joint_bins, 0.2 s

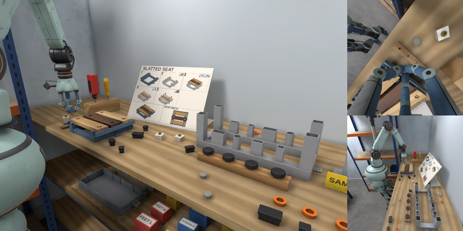R joints -36 29 120 -7 27 30, 331 250 85, 0 0 -100, 98 21 0, 4, tips 0 -10 146, 8 3 146, -9 6 146. Torso joints 307. Base. Camera -114 -726 354, 74 60 -30, 62 -78 -2

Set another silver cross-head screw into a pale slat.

140 118 142 129 123 115 0 128 128 128 128 129 129 128 128 128 128 128 128 128
